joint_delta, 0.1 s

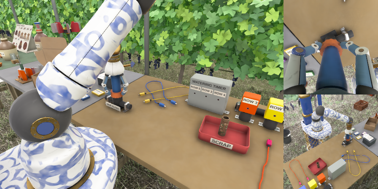R joints 22 46 66 108 -50 60 -149, 460 188 90, 0 0 -100, -83 -56 0, 57, tips 0 -35 148, 32 18 148, -33 19 147. Torso joints 450. Base. Camera -49 -339 462, 70 52 -48, 59 -81 -2

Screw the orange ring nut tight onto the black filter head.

R486480473500525483613484t500514494i480489492m519489492 B500500500
